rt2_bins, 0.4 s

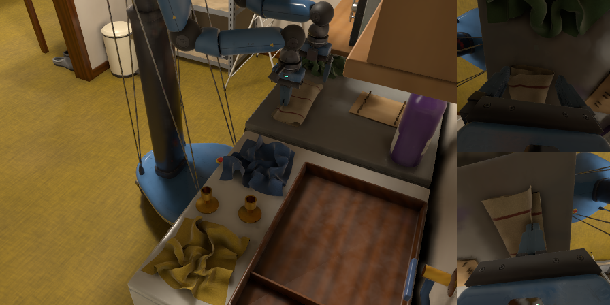R 450 -76 888, 0 0 -100, -100 1 0, 2. L 481 112 897, 0 0 -100, 100 -1 0, 94. Base. Camera 757 -1108 1610, -33 66 -67, 89 45 0

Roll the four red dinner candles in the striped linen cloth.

0 126 128 128 128 128 128 158 128 128 128 128 128 128 0 128 128 128
